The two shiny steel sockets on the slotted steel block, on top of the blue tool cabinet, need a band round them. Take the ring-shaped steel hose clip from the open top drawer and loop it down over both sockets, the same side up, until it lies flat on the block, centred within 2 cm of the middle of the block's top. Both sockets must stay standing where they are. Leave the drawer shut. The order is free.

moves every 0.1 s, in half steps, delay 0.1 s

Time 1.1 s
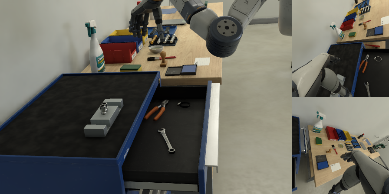C524 R557549624499600500443499582096t515488623i521606624m504606625r487607622l472604602e636508628 L500570535500600499556499417096t515512623i521394624m504394625r487393622l472396602e546560473

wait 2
Li501500500r500511501l500502501
Li502500500m501500500r500542494l502524507
Li502500500m502500500r502563467l506554496
Lr503549448l507560468
Ll505537455
Ll501510466
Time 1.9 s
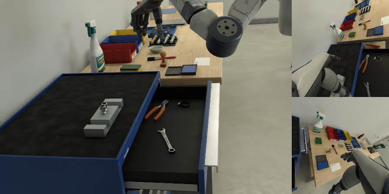C524 R557549624499600500443499582096t515488623i521606624m504606625r487607622l472604602e636508628 L500570535500600499556499417096t515512623i523395624m506394625r489458589l477452596e546560473

hold
Lt500499500i500501500m500501500r500500495l500499494
L506514511500504500500t500488501i500515501m500512500
L515538524500510500500t500488501
L522560538500516500500t500486501i501512500m500512500
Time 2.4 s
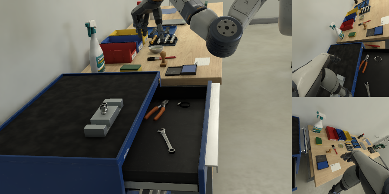C524 R557549624499600500443499582096t515488623i521606624m504606625r487607622l472604602e636508628 L500571536500600499555499416095t515508624i523400625m506398625r490460567l478461560e546561473

L528572549500520500500t500488500m500512500
L531578554502522499500t500494500i500505500m500505500
L532582556503522501500t500496500i500505500m500505500
L531580554503520501500t500496500i500503500m500501500
L533582555501522502500t500488499i500505500m500505499r500499498l500499498
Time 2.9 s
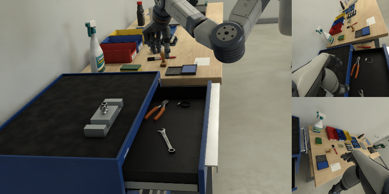C524 R557549624499600500443499582096t515488623i521606624m504606625r487607622l472604602e636508628 L507590549500600499539499408064t515493624i524414625m506413625r490460566l479461560e549565474

L533580555501522502500t500497500i500503500m500502500r500499500l500499500
L532580556502522499500t500503500i500499500
L532582556502522499500i500498500r500500501
L531580554503522501500l501501500
L531580554503522501500
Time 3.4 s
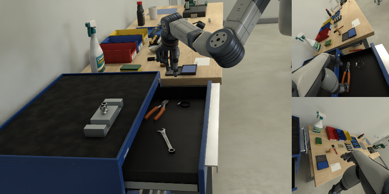C524 R557549624499600500443499582096t515488623i521606624m504606625r487607622l472604602e636508628 L515613564500600499519499402058t515489624i524416625m506416625r490459566l478460560e548571481

L531580554501520502500
L531580554501520502500
L529576550503520501500
L524566542502518499500
L520556534500514500500
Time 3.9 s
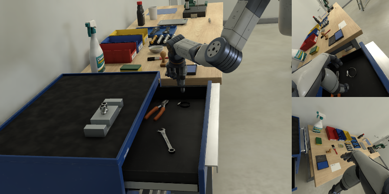C524 R557549624499600500443499582096t515488623i521606624m504606625r487607622l472604602e636508628 L524637580500600500497500400059t515490624i524416625m506416625r490460566l479461559e550581497

L511534521501508502500
hold
hold
L499500498500500500500
hold
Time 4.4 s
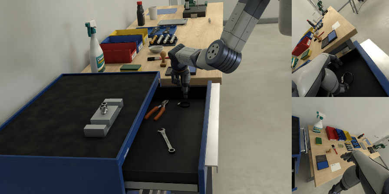C524 R557549624499600500443499582096t515488623i521606624m504606625r487607622l472604602e636508628 L526643583500600500492500400059t515490624i524416625m506416625r490460566l479461559e550582501

L498504501
L495518498
L494536497
L495544496
L498544496
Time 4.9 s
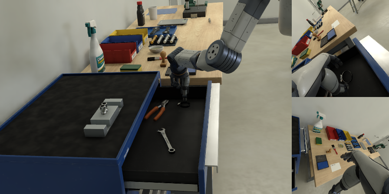C524 R557549624499600500443499582096t515488623i521606624m504606625r487607622l472604602e636508628 L525647583500600500492500400059t515490624i524416625m506416625r490460566l479461559e551583502

L499532498
L500520500
hold
L500502500
hold
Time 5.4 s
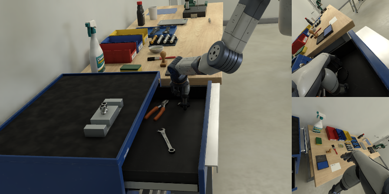C524 R557549624499600500443499582096t515488623i521606624m504606625r487607622l472604602e636508628 L525654582500600500492500400060t515491624i524416625m506416625r490460566l479461559e552584505

hold
L500504500m501500500
L500506500
hold
Lm500499500
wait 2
Lt499487500i500512500m500512500
hold
Li500511500m500512500
L500508500t500489500
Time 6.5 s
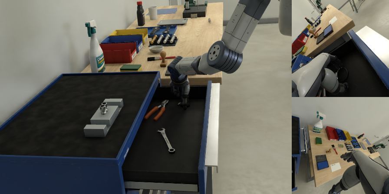C524 R557549624499600500443499582096t515488623i521606624m504606625r487607622l472604602e636508628 L525654582500600500492500400045t515486625i524427625m506427625r490460566l479461559e552584505

Lt500497500i500501500m500501500
Lt500491499i499503499m500503499r500500497l500499498
L503498501t500489498i499505499m500504499l500500497
L503480501r500500497l501500497
L498454501502494499500i500505499m500505499r500500497l501500498
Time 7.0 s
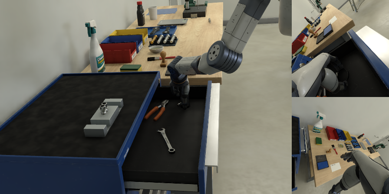C524 R557549624499600500443499582096t515488623i521606624m504606625r487607622l472604602e636508628 L525654582500600499492499400036t515481624i523431625m506431625r490460563l479461557e552584504

L496434500502486499500t501494499r500500497l501499498
L496424500502478499500t501496499m500504499r500500497l500500498e504496473
L494420501500470500500t501494500l500500498
L491422500500464500500t501492500r499499498l500499498
L486426496500462500500t501491499
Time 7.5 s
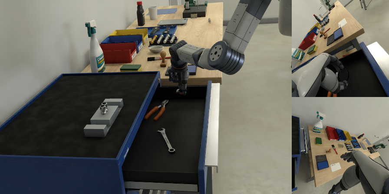C524 R557549624499600500443499582096t515488623i521606624m504606625r487607622l472604602e636508628 L524637582500600500508500400036t515483624i524432625m507432625r491460560l479461554e552583498

L482440483499464498500r500499498l500499499
L470458464499464498500r500499498l500499499
L458472450500464500500l500499498
L453482441500464500500
L451486438499464498500t500493499r500499499
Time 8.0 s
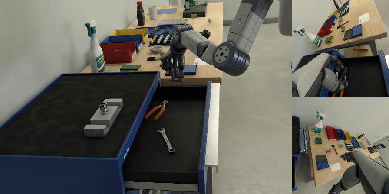C524 R557549624499600500443499582096t515488623i521606624m504606625r487607622l472604602e636508628 L516622574500600501545501411035t515482624i524432625m507432625r490458557l478458551e555582490

L450486436499464498500t500494500i499503500r500499500l500500501
L450484436498464501500m500502500
L450486436498464501500t500494499r500500501
L451486438500464500500t500493499i500504499m500503499l501501501
L451486438498464501500t501494499
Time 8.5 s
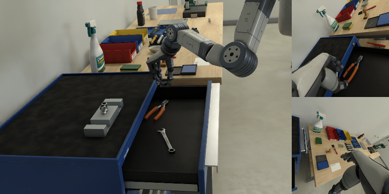C524 R557549624499600500443499582096t515488623i521606624m504606625r487607622l472604602e636508628 L504618558500600501570500429036t515482625i523431625m507432625r490458557l478458552e558580485

L451486438498464501500
L450486436498464501500
L450486436499464498500
L451486438500464500500t500493499
L450484436498464501500m499502499r500500501
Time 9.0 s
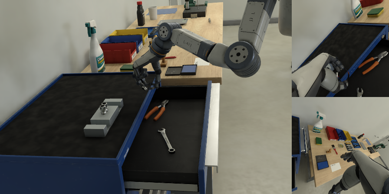C524 R557549624499600500443499582096t515488623i521606624m504606625r487607622l472604602e636508628 L491614540500600501590500457035t516482625i524432625m507432625r490458558l479459553e560580482

L452486439498464501500
L449484439498464501500t500494499
L450484436500464500500
L451486438500464500500t501494499
L451490438498464501500
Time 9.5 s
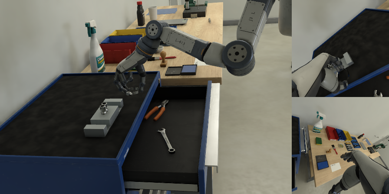C524 R557549624499600500443499582096t515488623i521606624m504606625r487607622l472604602e636508628 L478610523500600501599500490035t515482624i524432625m506432625r490458559l479459553e557579483

L450496436498464501500
L451504438498464501500
L455516445498468501500t500493499r499500499
L463528456498474501500t500492499m500503499
L476536472498482501500t500491499i499505499r500499498l500499499
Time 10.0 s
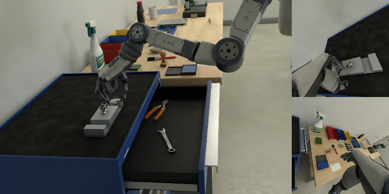C524 R557549624499600500443499582096t515488623i521606624m504606625r487607622l472604602e636508628 L465610506500600501597500523035t515482624i524432625m506432625r490458558l479459553e551577486

L489540488t501491499
L498532496500498500500t501493499i499504499
L500516500t501495500m501502500
Lr500501501l500501501
Lt500494499
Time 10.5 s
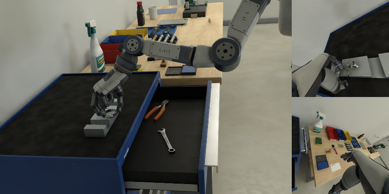C524 R557549624499600500443499582096t515488623i521606624m504606625r487607622l472604602e636508628 L461618502500600500595500532035t515482624i523432625m506432625r490457557l478458552e550578489

hold
L501500502
L498500505
L495500507
L493500508
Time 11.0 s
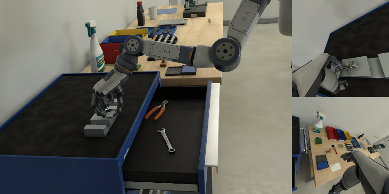C524 R557549624499600500443499582096t515488623i521606624m504606625r487607622l472604602e636508628 L461618502500600500595500531035t515482624i523432625m507432625r490458558l478459553e550578489

L492500506
L494498506
L494500506
L496500505
L496500505
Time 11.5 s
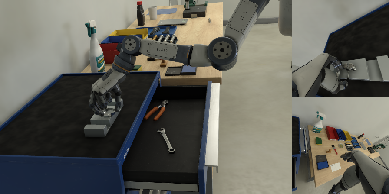C524 R557549624499600500443499582096t515488623i521606624m504606625r487607622l472604602e636508628 L459618504500600500595500532035t515482624i523432625m507432625r490458558l478459553e548577491

L496500505
L497500504
hold
hold
L503498496
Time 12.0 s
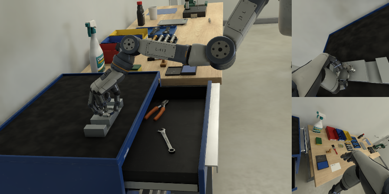C524 R557549624499600500443499582096t515488623i521606624m504606625r487607622l472604602e636508628 L459618505500600500595500532035t515482624i523432625m507432625r490458558l478459553e547577491

L504492495
L504482498
L501472502498500501500
L498468505496502502500
L496472514492504506500t502494500i500503500m499503499
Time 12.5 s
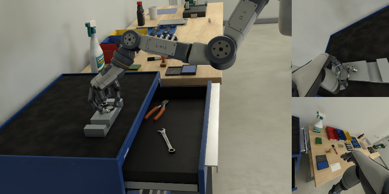C524 R557549624499600500443499582096t515488623i521606624m504606625r487607622l472604602e636508628 L459613505500600499595501531035t515482624i523432625m507432625r490458558l478459553e547577490

L491482525486506512500
L488492533482506514500e493498508
L487498539481508515500
L487500532482506514500
L492502520489504508500t499494499
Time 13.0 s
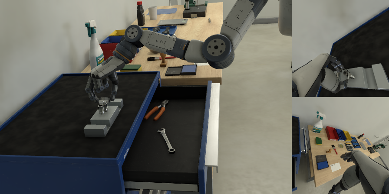C524 R557549624499600500443499582096t515488623i521606624m504606625r487607622l472604602e636508628 L456610512488598485596516525035t516482625i524431626m506432625r490458558l478459553e546576492

L498502510496502505500
hold
hold
hold
L499508498499500498500
L499516498496500497500
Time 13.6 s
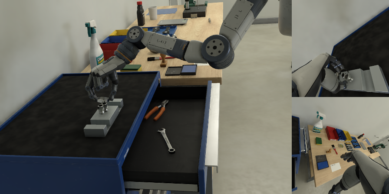C524 R557549624499600500443499582096t515488623i521606624m504606625r487607622l472604602e636508628 L455610513485597481595519523035t515482625i524432626m506432625r490458558l478459553e545577494

L499516498
L501512497499500498500
L501508497
L498504496
hold
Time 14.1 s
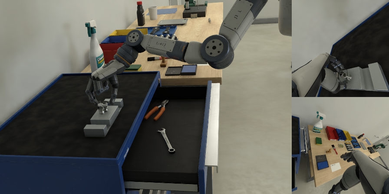C524 R557549624499600500443499582096t515488623i521606624m504606625r487607622l472604602e636508628 L455614513487597480596518523035t515482625i524432626m506432625r490458558l478459553e545577494

L496500497
L498500496
L498500496
L498500496
hold
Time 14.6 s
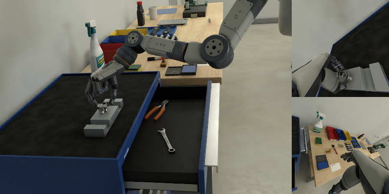C524 R557549624499600500443499582096t515488623i521606624m504606625r487607622l472604602e636508628 L455614512487597480596518523035t515482625i524432626m506432625r490458558l478459553e545577494

L499498498504500498500
L499498498507500496500
L498498496508500494500
L499498498510500493500
L498496496510500493500
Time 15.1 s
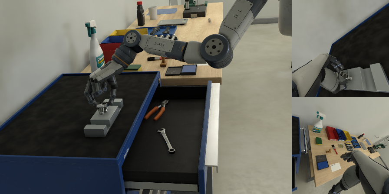C524 R557549624499600500443499582096t515488623i521606624m504606625r487607622l472604602e636508628 L454614511490598485596513524035t515482625i524432626m506432625r490458558l478459553e544576494

L498498496511500494500
L496498497509500495500
L498498496504500495500
L499500498503500496500
L499502498504500498500
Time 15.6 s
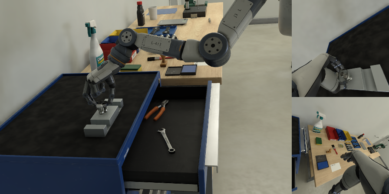C524 R557549624499600500443499582096t515488623i521606624m504606625r487607622l472604602e636508628 L454613511495600492597507524035t515482625i524432626m506432625r490458558l478459553e543575493

L498502496505500497500
L498502496
L497502499504500498500
L500504500505500497500
L500506500505500497500
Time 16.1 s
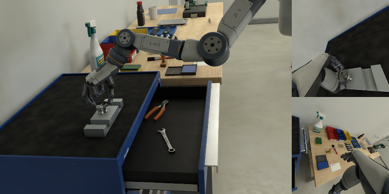C524 R557549624499600500443499582096t515488623i521606624m504606625r487607622l472604602e636508628 L454614511497600496597504524035t515482625i524432626m506432625r490458558l478459553e543574493

L500506500504500495500
L500504500
hold
hold
Lt499494499i499504499m501502499
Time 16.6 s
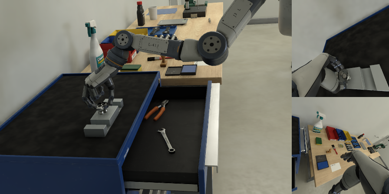C524 R557549624499600500443499582096t515488623i521606624m504606625r487607622l472604602e636508628 L454615511500600499597501524035t515482625i524432626m506432625r490458558l478459553e542574494

hold
L500506500
L500512500502500499500
L502514499
L506512499t502494499
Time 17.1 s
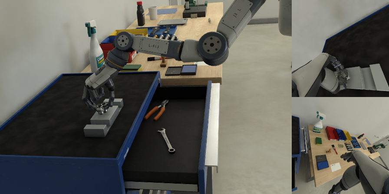C524 R557549624499600500443499582096t515488623i521606624m504606625r487607622l472604602e636508628 L454616511500600499597500524035t514482624i523432625m507432625r490458558l478459553e542574494

L508512498
L506512499
L504510500
L504508498
hold
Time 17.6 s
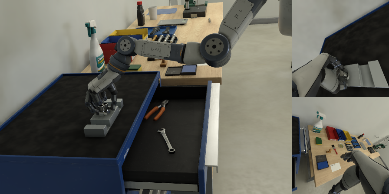C524 R557549624499600500443499582096t515488623i521606624m504606625r487607622l472604602e636508628 L455619510500600500597500525036t515482624i523432625m507432625r490458558l478459553e544575494

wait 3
Lt500495500i500503499m500501500
Lt500498500i500501500
Lt500501500i500499500m500499500
Lt500503500i500497500m500497500
Lt500505500i500495500m500495500
Lt500511500i500484500m500486500r500500502l500500502
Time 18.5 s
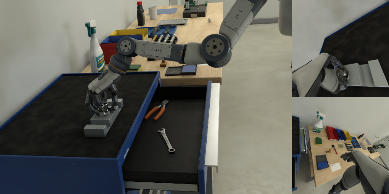C524 R557549624499600500443499582096t515488623i521606624m504606625r487607622l472604602e636508628 L456620510500600500597500525039t516484624i524430625m507430625r490458558l478459553e544576494

Lt500512499i500483499
Lt500504500i500485499r500503504l501501505
Lt499497500i500497499r500503504
Li500504501l501501504
Lt500497500i500505501m499499501r500500502l500500502
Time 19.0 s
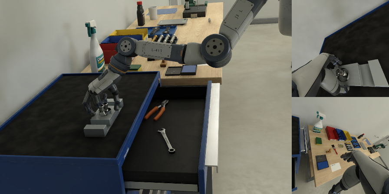C524 R557549624499600500443499582096t515488623i521606624m504606625r487607622l472604602e636508628 L456620510500600500597500525062t515492624i524413625m507417625r490461563l479460558e544576493

Lm499499501
Lr500499501l500500501
Lr500499501
Lm500499500r500499501
Lr500500501
L500498500
L500490500
L500480500
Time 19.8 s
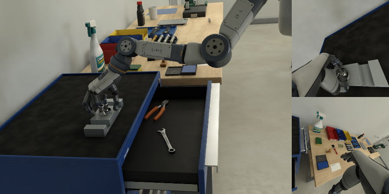C524 R557549624499600500443499582096t515488623i521606624m504606625r487607622l472604602e636508628 L456620510500600500597500525058t515490624i524417626m506417625r490460566l479461560e544576493

L500462500
L500448500m500501500
L498446501
L498454501
L500472500
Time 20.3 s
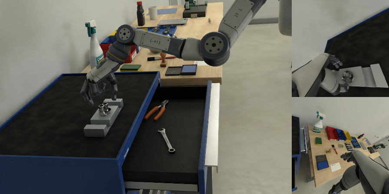C524 R557549624499600500443499582096t515488623i521606624m504606625r487607622l472604602e636508628 L456608510500600500597500524058t515490624i524417626m506417625r490460566l479461560e542573492

L500490500
hold
hold
L527506513501506497500
L555508527501514497500
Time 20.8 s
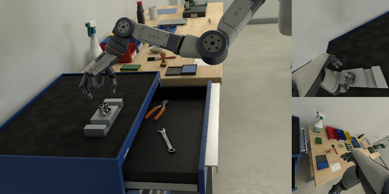C524 R557549624499600500443499582096t515488623i521606624m504606625r487607622l472604602e636508628 L456605510500600500597500524058t515490624i524417626m506417625r490460566l479461560e542572492

L577512539500518496500
L589514544499522494500e549522477
L595514547499524494500e550520476
L595514547499524494500e549518481
L596516549499524494500e544518486
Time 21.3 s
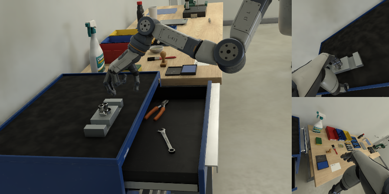C524 R557549624499600500443499582096t515488623i521606624m504606625r487607622l472604602e636508628 L476608521503600499600497507058t515490624i524417626m506417625r490460566l479461560e554579486

L594514550499526494500
L593514548498526492500
L593514548498524492500
L593516548499524494500
L594516550499524494500
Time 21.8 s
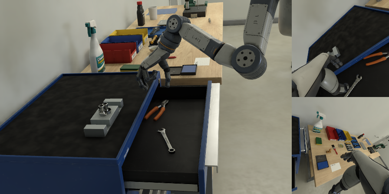C524 R557549624499600500443499582096t515488623i521606624m504606625r487607622l472604602e636508628 L504613535508600495598491482058t515490624i524417626m506417625r490460566l479461560e568583483

L593514548499524494500
L593514548499524494500
L591514549499524494500e519504501
L591512549499524494500
L592512546499524494500
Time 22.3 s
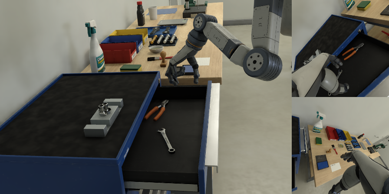C524 R557549624499600500443499582096t515488623i521606624m504606625r487607622l472604602e636508628 L530617549511599491591486460058t515490624i524417626m506417625r490460566l479461560e575585484

L593514548499524494500
L594514550499526494500
L593514548499524494500
L593514548501524493500
L593514548498524492500
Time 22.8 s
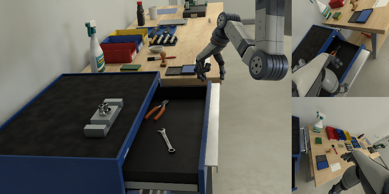C524 R557549624499600500443499582096t515488623i521606624m504606625r487607622l472604602e636508628 L553621561513598487580481442058t515490624i524417626m506417625r490460566l479461560e580588489

L591514547499524494500
L588516546499524494500e507512535
L568534539500518496500e497508524
L544552529500514496500
L516564514
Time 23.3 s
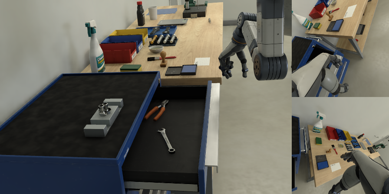C524 R557549624499600500443499582096t515488623i521606624m504606625r487607622l472604602e636508628 L577628574515597482564476427058t515490624i524417626m506417625r490460566l479461560e584592498

L499564507
L494542501
hold
hold
hold
